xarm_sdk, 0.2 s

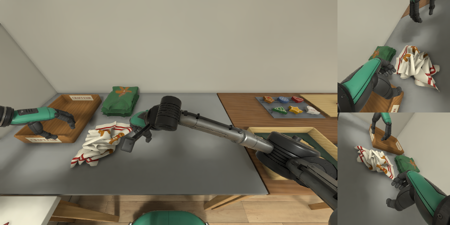R 397 101 116, 6 6 -100, 65 75 9, 41, tips 15 19 124, 21 75 125, 4 75 125, -13 75 121, -28 77 109. L 416 418 118, 7 -5 -100, -75 65 -9, 47, tips 15 -16 124, 21 -78 125, 4 -78 125, -13 -78 122, -28 -80 109. Base. Head 0 36. Camera 150 0 481, 71 0 -70, 0 -100 0
right.set_servo_cartesian([397.2, 100.6, 116.3, 175.1, 0.2, 139.0])
right.set_gripper_position(366)
right.move_thumb(15.1, 18.6, 124.5)
right.move_index(20.7, 74.9, 125.4)
right.move_middle(4.1, 75.1, 125.3)
right.move_ring(-12.6, 75.2, 121.4)
right.move_little(-27.6, 77.0, 109.3)
left.set_servo_cartesian([416.5, 417.6, 118.0, -174.9, 0.5, -131.0])
left.set_gripper_position(414)
left.move_thumb(15.2, -16.1, 124.2)
left.move_index(21.1, -77.7, 125.4)
left.move_middle(4.1, -78.1, 125.4)
left.move_ring(-13.0, -78.4, 121.8)
left.move_little(-27.9, -80.2, 109.2)
base.move(0.0, 0.0, 0.0)
head.move(-0.1, 36.1)

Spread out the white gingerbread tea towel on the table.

right.set_servo_cartesian([382.2, 140.2, 109.6, 175.4, -0.1, 142.4])
right.set_gripper_position(312)
right.move_thumb(15.1, 22.0, 124.5)
right.move_index(20.7, 72.8, 125.4)
right.move_middle(4.1, 73.1, 125.3)
right.move_ring(-12.6, 73.5, 121.4)
right.move_little(-27.6, 75.8, 109.3)
left.set_servo_cartesian([396.3, 422.4, 113.5, -175.7, -0.3, -134.0])
left.set_gripper_position(423)
left.move_thumb(15.3, -15.5, 124.2)
left.move_index(21.1, -77.9, 125.4)
left.move_middle(4.2, -77.7, 125.4)
left.move_ring(-12.9, -77.8, 121.9)
left.move_little(-27.8, -79.6, 109.2)
